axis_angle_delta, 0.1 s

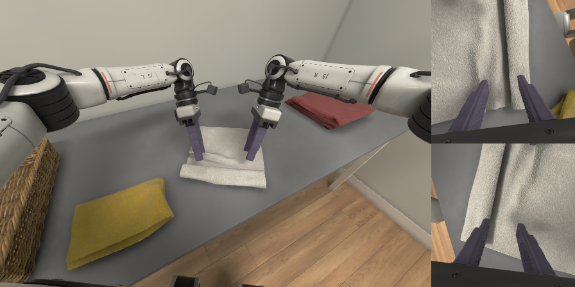R 503 -71 841, -32 19 -93, 95 6 -31, 47. L 490 95 832, -41 -23 -88, -90 -6 43, 51. Base. Head 6 46. Camera 150 8 1235, 69 7 -72, 10 -100 0

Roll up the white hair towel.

right position: 0.0 0.0 0.0
left position: 0.4 0.0 0.6; rotation: 0.00 -1.00 0.00 5.0
base: 0.0 0.0 0.0
